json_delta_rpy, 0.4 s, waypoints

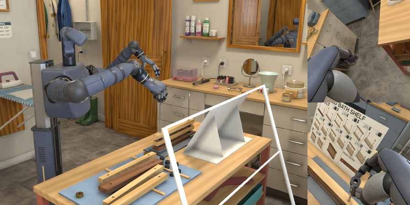R 569 -154 276, 7 44 -90, 99 -16 0, 7, tips 15 32 124, 15 62 125, 7 45 63, -10 43 56, -22 42 51. L 418 446 278, 0 0 -100, -100 0 0, 96, tips 15 12 123, 21 -106 124, 4 -106 125, -13 -107 122, -28 -104 102. Base. Camera 760 -1720 687, -14 96 -26, 99 14 0

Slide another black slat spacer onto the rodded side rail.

{"right": {"position": {"x": -0.1, "y": 0.6, "z": -6.5}, "rotation": {"roll": 0.1, "pitch": 0.0, "yaw": 0.0}, "grip": 0.00, "thumb": {"thumb_x": 0.9, "thumb_y": 13.5, "thumb_z": -4.0}, "index": {"index_x": 2.0, "index_y": -13.2, "index_z": -4.1}, "middle": {"middle_x": -0.1, "middle_y": -0.5, "middle_z": 0.3}, "ring": {"ring_x": -0.3, "ring_y": -0.5, "ring_z": 0.1}, "little": {"little_x": 0.6, "little_y": -0.7, "little_z": 0.1}}, "left": {"position": {"x": -0.5, "y": -0.6, "z": 0.5}}}
